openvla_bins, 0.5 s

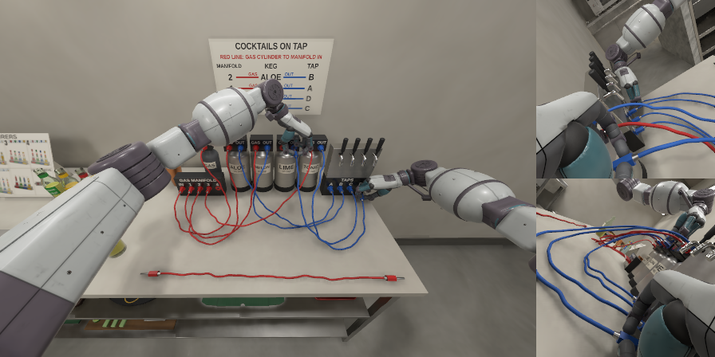R 424 86 823, -40 58 71, -91 -33 -25, 1, tips 25 42 134, 28 70 136, 9 56 79. L 113 -94 717, -1 79 62, -100 3 -5, 1, tips 24 -41 134, 28 -69 137, 9 -55 79. Base. Head 0 38. Camera 608, 0 -79 -61

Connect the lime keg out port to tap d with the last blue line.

128 121 134 128 128 128 0 128 128 128 128 128 128 128 128 128 128 122 135 135 128 128 0 128 128 128 128 128 128 128 128 128 128 128 128 128 128
